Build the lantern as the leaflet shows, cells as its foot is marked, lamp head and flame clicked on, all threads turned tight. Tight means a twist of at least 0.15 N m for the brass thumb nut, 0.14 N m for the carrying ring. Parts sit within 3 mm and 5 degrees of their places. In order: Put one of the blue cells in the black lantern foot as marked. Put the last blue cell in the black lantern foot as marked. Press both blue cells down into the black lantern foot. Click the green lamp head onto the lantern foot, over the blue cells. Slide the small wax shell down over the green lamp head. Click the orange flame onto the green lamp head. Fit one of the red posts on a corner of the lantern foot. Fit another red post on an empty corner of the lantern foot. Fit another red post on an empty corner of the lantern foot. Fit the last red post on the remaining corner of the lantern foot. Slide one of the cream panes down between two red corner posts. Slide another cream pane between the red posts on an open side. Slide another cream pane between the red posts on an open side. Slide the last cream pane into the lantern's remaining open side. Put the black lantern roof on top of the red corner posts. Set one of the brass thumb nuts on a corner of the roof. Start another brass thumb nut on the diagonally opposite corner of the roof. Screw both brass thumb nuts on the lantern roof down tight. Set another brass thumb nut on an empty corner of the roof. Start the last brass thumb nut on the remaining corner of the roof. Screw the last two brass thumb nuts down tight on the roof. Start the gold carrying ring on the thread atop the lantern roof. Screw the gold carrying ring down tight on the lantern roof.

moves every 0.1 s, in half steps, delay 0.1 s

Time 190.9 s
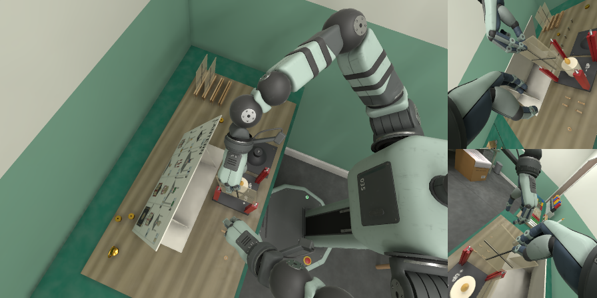C568 R518641283515598484460491409000t514533604i520542605m505542605r492537546e574586358 L521647252499600499569500427039t513486604i520434605m506434605r492466555e583565191

R504498509
R508498512
R508498510502500502500
R510502502503500507500e501502506
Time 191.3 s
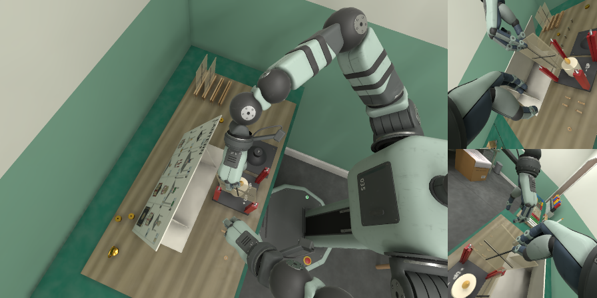C568 R518641285514598485460491409000t514533604i520542605m505542605r492537546e575586359 L521647252499600499569500427039t513486604i520434605m506434605r492466555e583565191

R509504496504500509500
R510504494504500511500
R512504494504500509500
hold
